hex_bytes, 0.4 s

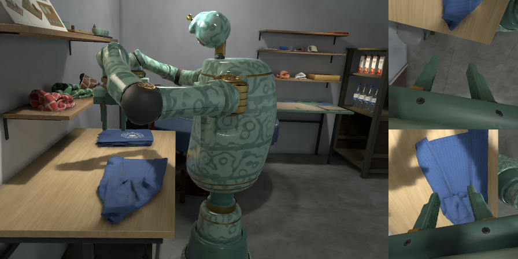R -269 263 1438, 0 100 -1, 100 0 6, 46. L -238 243 893, 0 100 1, 100 0 7, 47. Base. Camera 1397, 1 26 97, 100 -5 0

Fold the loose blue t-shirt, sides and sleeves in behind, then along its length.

80080080080080080096080080080080080080093478A5629BF
